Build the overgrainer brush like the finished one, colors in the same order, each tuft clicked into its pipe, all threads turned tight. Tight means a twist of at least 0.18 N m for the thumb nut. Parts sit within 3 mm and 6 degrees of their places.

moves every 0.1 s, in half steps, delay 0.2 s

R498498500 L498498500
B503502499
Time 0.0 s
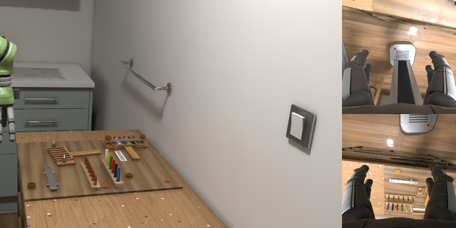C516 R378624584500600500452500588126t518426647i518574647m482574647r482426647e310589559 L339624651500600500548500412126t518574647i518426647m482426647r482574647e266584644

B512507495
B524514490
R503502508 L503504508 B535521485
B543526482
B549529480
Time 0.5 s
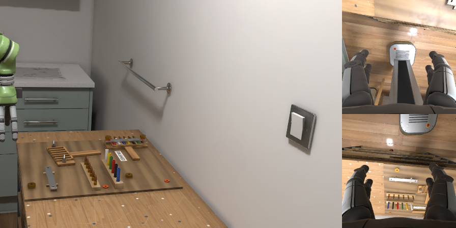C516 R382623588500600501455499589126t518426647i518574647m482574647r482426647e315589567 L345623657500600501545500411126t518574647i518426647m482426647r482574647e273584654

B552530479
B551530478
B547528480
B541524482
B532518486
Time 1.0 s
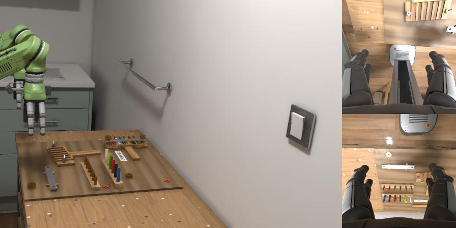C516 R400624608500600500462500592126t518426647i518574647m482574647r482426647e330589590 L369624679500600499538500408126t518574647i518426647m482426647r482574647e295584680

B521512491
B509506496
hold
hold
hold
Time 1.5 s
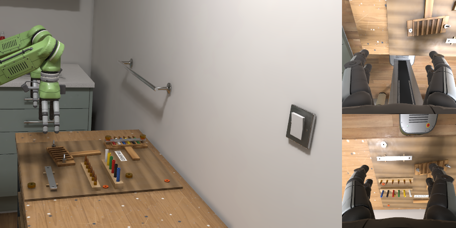C516 R406624614500600500465500594126t518426647i518574647m482574647r482426647e335589598 L377624686500600499535500406126t518574647i518426647m482426647r482574647e303584689

hold
hold
hold
hold
hold
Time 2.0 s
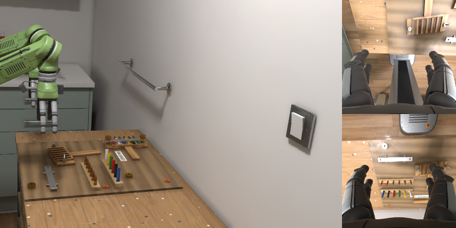C516 R406624613500600500465500594126t518426647i518574647m482574647r482426647e336589598 L377624685500600500535500406126t518574647i518426647m482426647r482574647e303584688

hold
R546498511500496500500t500502500i500499500m500499500r500501500e550490510 L539498506500498500500
R594498529500484500500t500507500i500493500m500493500r500507500e591474522 L577498523500494500500
R588498548500450500500t500512500i500488500m500488500r500512500 L563498557500486500500
R553500562500416498500t500511500i500489500m500489500r500511500 L522498586500478500500
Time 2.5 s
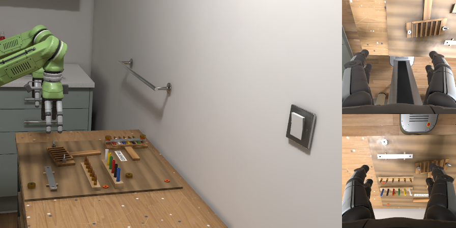C516 R418623617499600500455500589122t518431647i518569647m482569647r482431647e346586600 L386623689500600500539500408126t518574647i518426647m482426647r482574647e312583689

R517498564502398498500t500509499i500490499m500490499r500510499 L481496599500476498500
R493492563502392498500t500506500i500489500m500489500r500511500 L455490598500478498500
R485490560502392496500t500504500i500489500m500489500r500511500 L446490593502478498500
R489494558502394498500t500505500i500488500m500488500r500512500 L450492592502478500500
R496498557500396500500t500507500i500489500m500489500r500511500 L456496594502478502500e492510517
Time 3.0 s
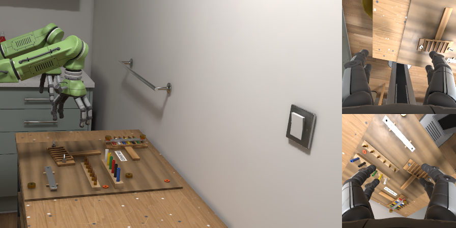C516 R422623633500600500403500522093t518443647i518553647m482553647r482447647e352581606 L382622713500600499556499417126t518574647i518426647m482426647r482574647e310582693

R503500558500394500500t500508500i500489500m500489500r500511500e515494522 L461498595502478502500
R501498560502394500500t500509500i500489500m500489500r500511500e513498523 L461498595502478500500
R497496559502396500500t500509500i500495500m500495500r500505500 L456496594502478500500
R491496557502396500500t500509500i500495500m500495500r500505500 L452492594502478502500
R490496555502394500500t500509500 L452492592502478502500
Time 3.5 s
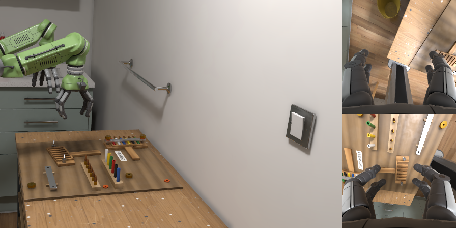C516 R422623649500600500429500429066t518455647i518537647m482538647r482462647e356577612 L370622739501600499572499431126t518574647i518426647m482426647r482574647e308583698

R492494555502394498500t500505500 L452494592502478500500
R494496557500396498500t500501500 L456494592502478500500
R496498557500396500500t500505499i500492498m500492498r500508498 L461494585500480502500
R498498553502402500500t500502500i500500499m500500499r500500499 L465496577500482502500
R497498530502440500500i500501500m500501500r500499500 L469496564502484500500
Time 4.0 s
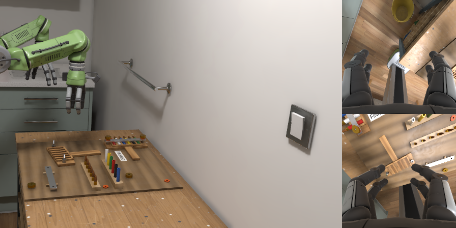C516 R420622665500600499522499403054t518464647i518534646m482534647r482466646e359571620 L358620765500600499585499447126t518574647i518426647m482426647r482574647e311580709

R497498506502480500500i500504501 L475496547504486500500
L485494524
hold
hold
R500498498 L500498496500500500500
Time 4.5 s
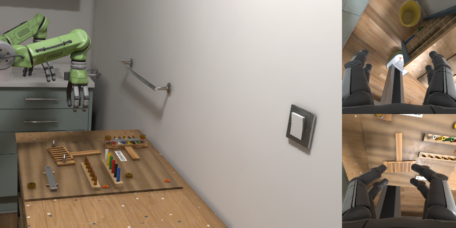C516 R420622670500600500548500412054t518465647i518535647m482534646r482466646e360570621 L353620776500600500590500456126t518574647i518426647m482426647r482574647e311580714

hold
L500500498
R498508498e502512502 L500508498e500504500
R498522496e502526502 L498520496e500518500
R498536496e502536502 L498534496e500534500
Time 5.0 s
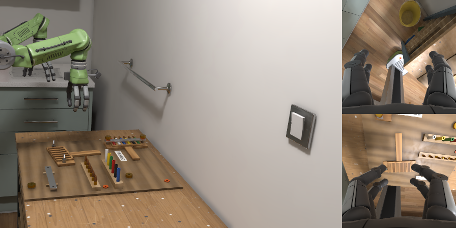C516 R420623670500600500547500412054t518465647i518535647m482534646r482466646e360571621 L353621776500600500590500456126t518574647i518426647m482426647r482574647e311580714

R500546496e502542502 L500544498e502544500
R500548498e502546502 L500548498e502548502
R500548498e502548502 L500548498e500548500
R500544498e502546502 L498544498e500546500
R498542496e502544502 L498540496e502544500
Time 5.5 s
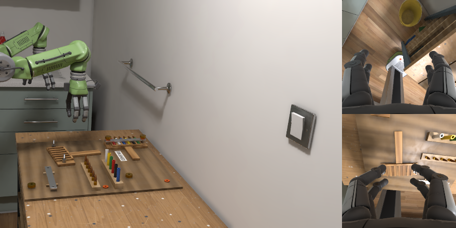C516 R420636670500600500547500412054t518465647i518535647m482534646r482466646e360583621 L353633776500600500590500456126t518574647i518426647m482426647r482574647e311592714

R498538496e500542502 L498538496e502542502
R498538496e502542502 L498540496e502542502
R498536498e502540502 L498536498e502540502
R500526498e502532502 L500526498e502532502
R500510498e502516502 L500510498e502516502
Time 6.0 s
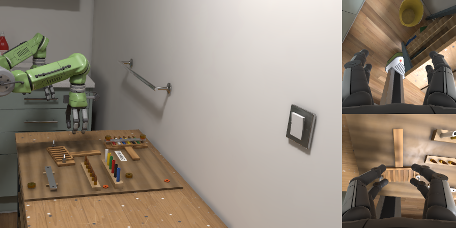C516 R420647670500600500547500412054t518465647i518535647m482534646r482466646e360595621 L353645776500600500590500456126t518574647i518426647m482426647r482574647e311603714

hold
hold
hold
hold
R502532500
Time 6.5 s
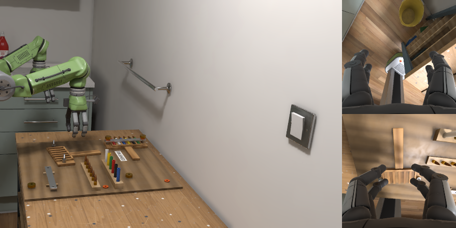C516 R420648670500600500547500412054t518465647i518535647m482534646r482466646e360597621 L353646776500600500590500456126t518574647i518426647m482426647r482574647e311605714

R502562500498500500500
R502570498
R502564500
R500556498
R498546496
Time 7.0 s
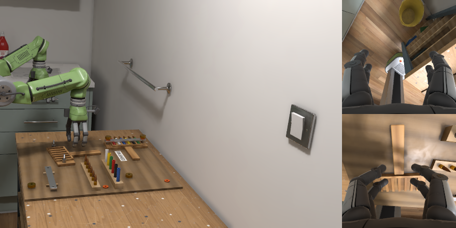C516 R421663670499600499547499412054t518465647i518535647m482534646r482466646e361603622 L353646776500600500590500456126t518574647i518426647m482426647r482574647e311605714

R498536496
R500526498
R500514498
hold
hold
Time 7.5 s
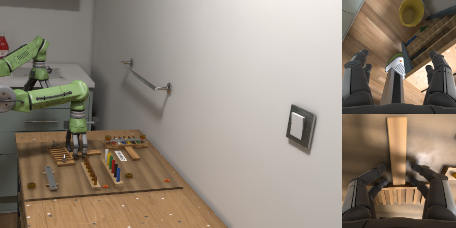C516 R421672670500600499547499412054t518465647i518535647m482534646r482466646e361607622 L353646776500600500590500456126t518574647i518426647m482426647r482574647e311605714

Rr500499500
hold
Rt500506500i500494500m500495500r500505500
Rt500511500i500489500m500489500r500511500
Rt500512500i500488500m500488500r500512500
Rt500511500i500488500m500489500r500512500
Rt500512496i500483495m500483495r500516495
Rt500527488i500463482m500464482r500536482
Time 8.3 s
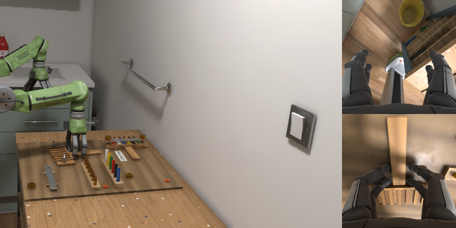C516 R421672670500600499547499412033t518476647i518525647m482524647r482475646e361607622 L353646776500600500590500456126t518574647i518426647m482426647r482574647e311605714

Rt500536479i500452467m500451467r500548468
Rt500533482i500455472m500455472r500544473
Rt500529485i500459477m500459476r500539477
Rt500527486i500461478m500461478r500538479
Rt500528486i500460478m500460477r500538478
Ri500460477r500539478
Rt500529485i500459476m500459476r500539477
hold
hold
R498496496
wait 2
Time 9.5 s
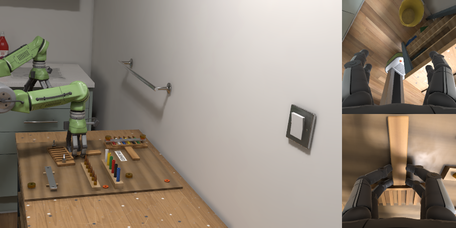C516 R421672670500600499547499412025t518480646i518521646m482521646r482480645e360607622 L353646776500600500590500456126t518574647i518426647m482426647r482574647e311605714

R500498498
hold
R500496498
R498482498
R498468498500504500500
R494466499500526500500
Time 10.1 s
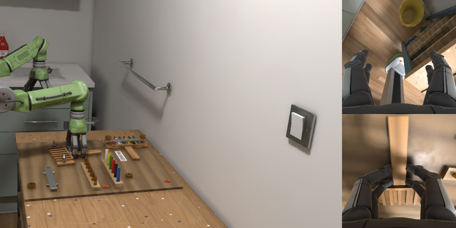C516 R421670670500600500547500412025t518480645i518521646m482521646r482480645e360607622 L353646776500600500590500456126t518574647i518426647m482426647r482574647e311605714

R490472501500548500500
R490480503500562500500
R490488503500566500500
R488494503500568502500
R488498503500568502500
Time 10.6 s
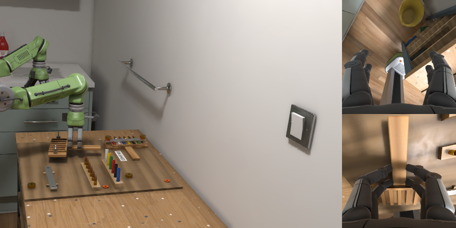C516 R419664671501600500505500400025t518480645i518521646m482521646r482480645e359607622 L353646776500600500590500456126t518574647i518426647m482426647r482574647e311605714

R489498505500568500500
R489498505500568500500
R488498503500568500500
R488498503502564500500
R492498501502540500500
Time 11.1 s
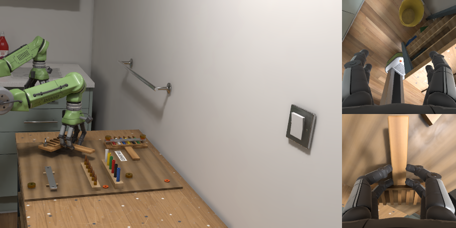C516 R416664673500600499442500418025t518480645i518521646m482521646r482480645e358610622 L353646776500600500590500456126t518574647i518426647m482426647r482574647e311605714

hold
hold
hold
R500508498
R500518496
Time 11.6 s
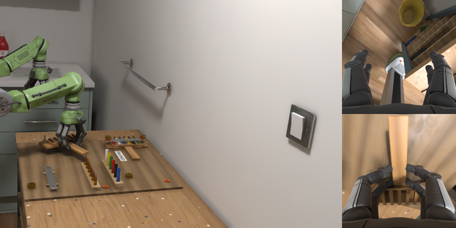C516 R415664673500600500429500430025t518480645i518521646m482521646r482480645e358611622 L353646776500600500590500456126t518574647i518426647m482426647r482574647e311605714

R500522496
R500522498
R500518498
R500516496500498500500
R500508498
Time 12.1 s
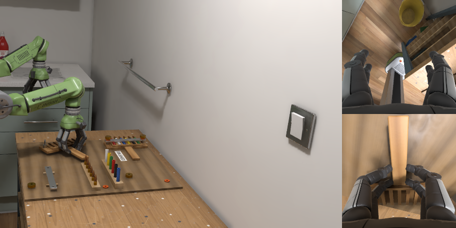C516 R415670673500600500429500430025t518480645i518521646m482521646r482480645e358614622 L353646776500600500590500456126t518574647i518426647m482426647r482574647e311605714

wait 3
Rt500515494i500477491m500477490r500522491
Rt500499500i500499500m500499500r500501500
Ri500501500m500501500r500499500
Rt500499500i500501500m500501500r500499500
Rt500499500i500501500m500501500r500499500
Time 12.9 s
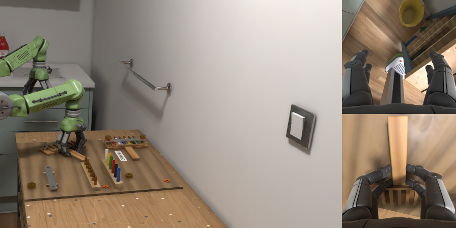C516 R415671673500600500430500429029t518478646i518523646m482523646r482478646e358614622 L353646776500600500590500456126t518574647i518426647m482426647r482574647e311605714

Rt500498500i500502500m500502500r500498500
Rt500493500i500507500m500507500r500493500
Rt500493500m500507500
hold
hold
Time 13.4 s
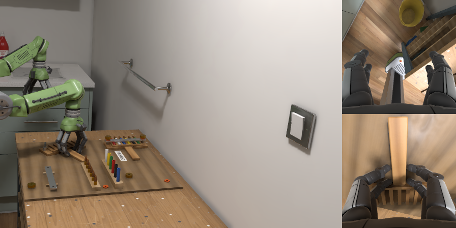C516 R415671673500600500430500429041t518471646i518529646m482528646r482472646e358614622 L353646776500600500590500456126t518574647i518426647m482426647r482574647e311605714

hold
Rr500499500
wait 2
R502468484500528500500
R507440469500558500500
R510452461500580500500
R511476454500596500500
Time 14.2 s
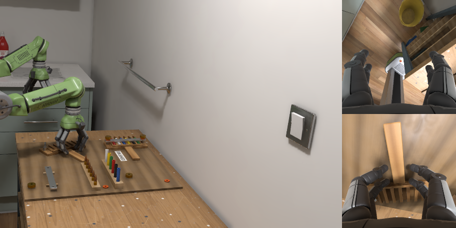C516 R417664669500600500412500452045t518470646i518531646m482531646r482469646e358613620 L353646776500600500590500456126t518574647i518426647m482426647r482574647e311605714

R511488454500604500500e500506482
R511490458500606500500
R512490460500604502500
R512490464500604502500
R514488468500604500500
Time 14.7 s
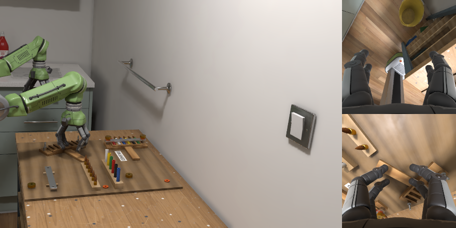C516 R420661659500600500408500538045t518469646i518531646m482531646r482469646e357615616 L353646776500600500590500456126t518574647i518426647m482426647r482574647e311605714

R515488470498604500500
R517490472500604500500
R521490473500604500500
R525488473500604500500
R527488475500604500500
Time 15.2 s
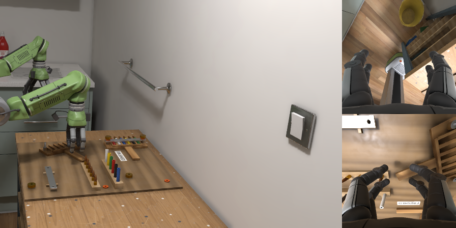C516 R424658651500600500482500598045t518469646i518531646m482531646r482469646e360618614 L353646776500600500590500456126t518574647i518426647m482426647r482574647e311605714

R529488474500604500500
R529490474500596500500
R518494482500560500500
R505496493
R500498498500502500500
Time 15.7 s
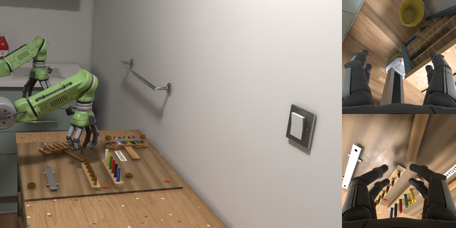C516 R432656645500600500563500578045t518469646i518531646m482531646r482469646e366619614 L353646776500600500590500456126t518574647i518426647m482426647r482574647e311605714

R498498498
Rt500499501r500499501
Rt500493502i500507502m500506502r500494502
Rt500480504i500520504m500520504r500480504
Rt500470502i500534502m500534502r500467502
Rt500467498i500535498m500536498r500465498
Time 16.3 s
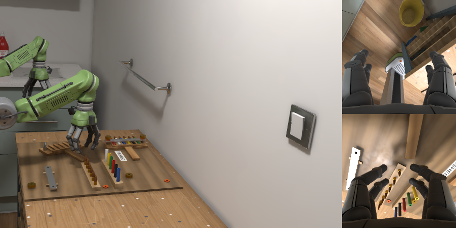C516 R432655645500600500563500577061t518461649i518538649m482538649r482462649e366619614 L353646776500600500590500456126t518574647i518426647m482426647r482574647e311605714

Rt500478497i500525496r500475496
Rt500486497i500512497
Rt500495499
hold
hold
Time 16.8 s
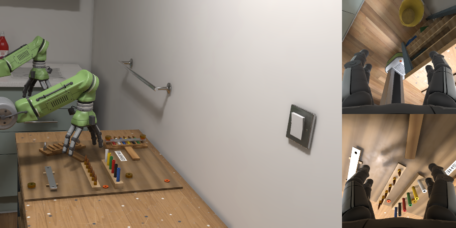C516 R432655645500600500563500577126t519426647i518573647m482573647r482426647e366619614 L353646776500600500590500456126t518574647i518426647m482426647r482574647e311605714

Rt500506500i500496499m500497499r500503499
Rt500512502i500489502m500490502r500510502
Rt500532507i500475506m500475506r500525506
Rt500538505i500475504m500475505r500525505
Rt500531502i500475503m500475503r500525503
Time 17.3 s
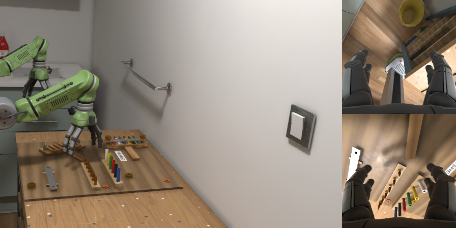C516 R432655645500600500563500577106t519441650i518562649m482563649r482436649e366619614 L353646776500600500590500456126t518574647i518426647m482426647r482574647e311605714

Rt500517498i500475500m500476500r500525500
Rt500511497i500477498m500480499r500521499
Rt500511495i500482497m500485497r500516497
Ri500488497m500490497r500511497
Rt500505497i500493497m500492496r500508496
